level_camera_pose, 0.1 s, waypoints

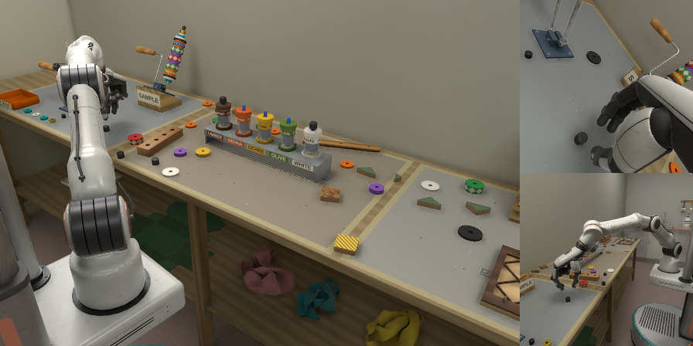R -562 638 1544, 1 100 -1, 6 1 100, 35, tips 21 38 176, 34 95 178, 9 95 177, -14 57 94, -31 56 85. Base. Camera 1518, 0 50 86, 100 -1 0
R359660636501600499506501600035t500500500i500500500m500500500r500500500l500500500 B500500500

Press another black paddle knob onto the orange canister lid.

R355664637500600500502500600035
